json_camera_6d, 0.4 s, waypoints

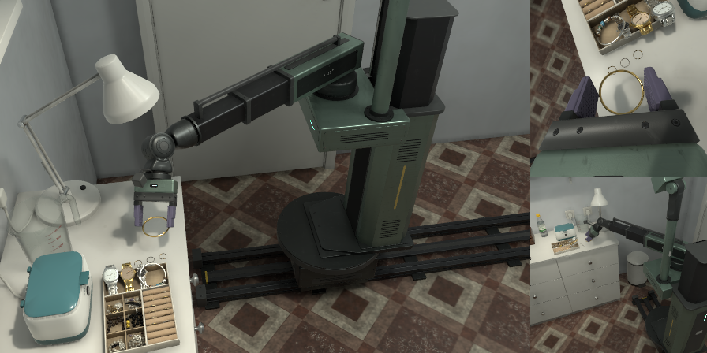R -269 111 1293, -3 100 -9, -100 -3 1, 66. Base. Camera 1016, 1 -75 -66
{"arm": {"position": [-0.269, 0.111, 1.293], "rotation": [-0.011, -0.095, -0.995, -1.000, -0.027, 0.014], "gripper": 0.066}, "base": [0.000, 0.000, 0.000]}

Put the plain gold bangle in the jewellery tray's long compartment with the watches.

{"arm": {"position": [-0.264, 0.163, 1.240], "rotation": [0.221, -0.092, -0.971, -0.953, 0.192, -0.235], "gripper": 0.062}, "base": [0.000, 0.000, 0.000]}
